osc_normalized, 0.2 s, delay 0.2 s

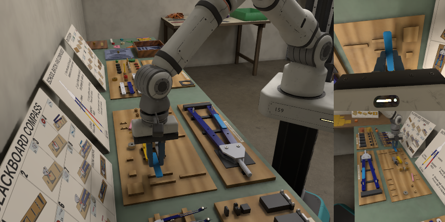R 654 -240 61, 0 0 -100, 72 -69 0, 17. Base. Camera 1147 132 511, -74 -50 -44, -55 83 -1

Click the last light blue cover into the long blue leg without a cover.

[-0.288, -0.012, 0.010, 0.000, -0.007, 0.019, 1.00, 0.000, 0.000, 0.000]
